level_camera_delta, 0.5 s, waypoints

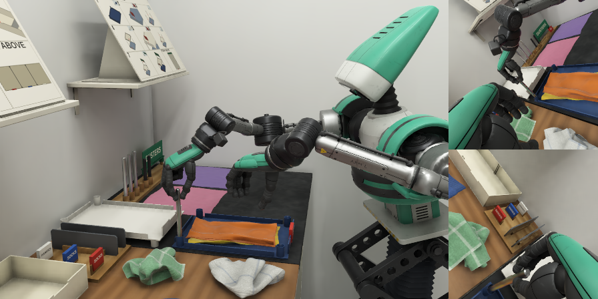R -122 406 1109, -6 100 0, -97 -6 -22, 4, tips 15 36 124, 24 55 126, 7 55 125, -10 40 59, -21 39 54. L 62 346 926, -15 97 20, 62 25 -75, 41, tips 15 -19 124, 21 -75 125, 4 -75 125, -13 -75 122, -28 -77 110. Base. Camera 556, 0 25 97, 100 0 0

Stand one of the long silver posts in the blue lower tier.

R500494500500500500496t501508498i499497499m500496498r500501498l500501498 L500500500500500500501t500500500i500501500m500500500r500501500l500500500
